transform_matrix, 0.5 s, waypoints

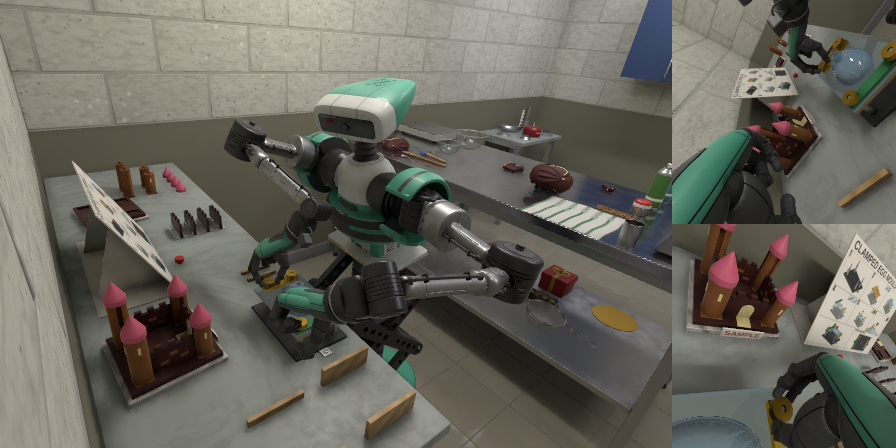R 399 70 90, 0 -1 -100, 81 -59 1, 22, tips 11 30 123, 25 64 124, 5 69 126, -10 43 56, -22 41 51. L 519 366 187, 39 -13 -91, -4 99 -16, 16, tips 17 -26 107, 17 -69 108, 6 -44 74, -10 -40 66, -21 -39 60. Base. Camera 770 787 658, -55 -70 -45, -80 59 7
right matrix: 0.586 0.811 0.003 0.399 0.811 -0.586 -0.008 0.070 -0.004 0.007 -1.000 0.090; gripper: 0.022; thumb: 0.011 0.030 0.123; index: 0.025 0.064 0.124; middle: 0.005 0.069 0.126; ring: -0.010 0.043 0.056; little: -0.022 0.041 0.051
left matrix: -0.918 -0.044 0.394 0.519 -0.105 0.986 -0.133 0.366 -0.382 -0.163 -0.909 0.187; gripper: 0.016; thumb: 0.017 -0.026 0.107; index: 0.017 -0.069 0.108; middle: 0.006 -0.044 0.074; ring: -0.010 -0.040 0.066; little: -0.021 -0.039 0.060
base: 0.000 0.000 0.000

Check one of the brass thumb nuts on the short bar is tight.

right matrix: 0.591 0.806 0.003 0.399 0.806 -0.591 -0.007 0.070 -0.004 0.007 -1.000 0.092; gripper: 0.042; thumb: 0.014 0.017 0.124; index: 0.025 0.076 0.125; middle: 0.005 0.081 0.125; ring: -0.010 0.042 0.058; little: -0.022 0.040 0.055
left matrix: -0.918 -0.044 0.394 0.519 -0.104 0.986 -0.133 0.366 -0.383 -0.163 -0.909 0.187; thumb: 0.017 -0.025 0.107; little: -0.021 -0.039 0.059
